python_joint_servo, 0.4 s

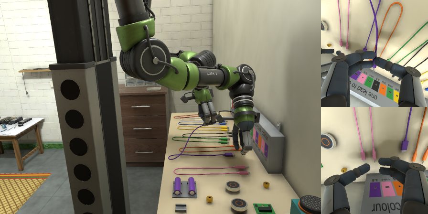R joints -41 4 77 -33 -103 -58, 390 -22 859, -1 2 -100, -15 99 2, 17, tips 0 -18 130, 12 16 130, -12 16 130. L joints -34 -25 112 -17 -103 -33, 282 110 897, 20 -24 -95, -35 89 -30, 0, tips 0 9 125, 12 -6 130, -12 -8 130. Torso joints 801. Base. Camera 297 -780 1225, -20 94 -27, 98 20 -5
right.servo_j([-0.720, 0.077, 1.343, -0.569, -1.791, -1.021])
right.gripper.move(0.017)
right.move_thumb(0.000, -0.018, 0.130)
right.move_index(0.012, 0.016, 0.130)
right.move_middle(-0.012, 0.016, 0.130)
left.servo_j([-0.592, -0.433, 1.948, -0.299, -1.793, -0.583])
left.gripper.move(0.000)
left.move_thumb(0.000, 0.009, 0.125)
left.move_index(0.012, -0.006, 0.130)
left.move_middle(-0.012, -0.008, 0.130)
torso.move(0.801)
base.move(0.000, 0.000, 0.000)

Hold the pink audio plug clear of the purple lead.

right.servo_j([-0.725, 0.083, 1.328, -0.569, -1.785, -1.008])
right.move_index(0.012, 0.017, 0.130)
right.move_middle(-0.012, 0.017, 0.130)
left.servo_j([-0.591, -0.433, 1.946, -0.298, -1.794, -0.579])
left.move_thumb(0.000, -0.008, 0.112)
left.move_index(0.012, 0.009, 0.119)
left.move_middle(-0.012, 0.009, 0.118)
